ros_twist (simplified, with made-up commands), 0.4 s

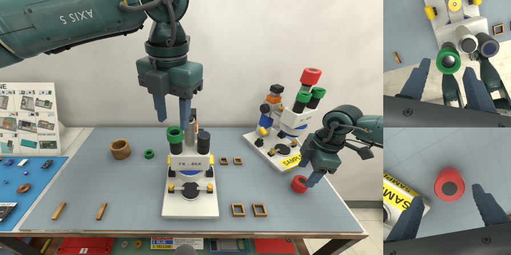R 441 -376 893, 1 0 -100, -96 27 -1, 67. L 415 27 1129, 3 0 -100, -51 -86 -2, 46. Base. Head -2 38. Camera 116 -3 1335, 79 -3 -61, -3 -100 0

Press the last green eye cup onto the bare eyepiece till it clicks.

right_twist: {linear: {x: 0.000, y: 0.000, z: 0.000}, angular: {x: 0.00, y: 0.00, z: 0.00}}
right_gripper: {position: 0.068}
left_twist: {linear: {x: 0.118, y: 0.080, z: 0.007}, angular: {x: -0.02, y: 0.02, z: 0.58}}
left_gripper: {position: 0.058}
cmd_vel: {linear: {x: 0.000, y: 0.000}, angular: {z: 0.000}}
head: {pan: 0.00, tilt: 0.00}
